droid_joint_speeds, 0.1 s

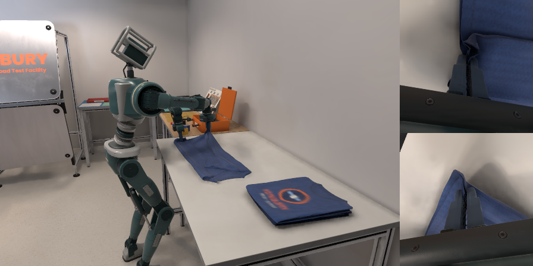R joints 80 -2 -92 48 -101 76 21, 585 26 75, 13 2 -99, 51 -86 5, 4. L joints 81 27 -109 113 -116 74 77, 380 73 25, 15 2 -99, -26 -96 -6, 4. Torso joints 422. Base. Camera -433 -1458 581, 51 81 -28, 84 -54 -1

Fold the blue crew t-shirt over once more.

[-0.02, 0.04, -0.07, 0.00, -0.12, -0.16, -0.11, 0.95, 0.00, -0.01, 0.00, -0.01, 0.00, 0.01, 0.00, 1.00, 0.000, 0.000, 0.000, 0.00]
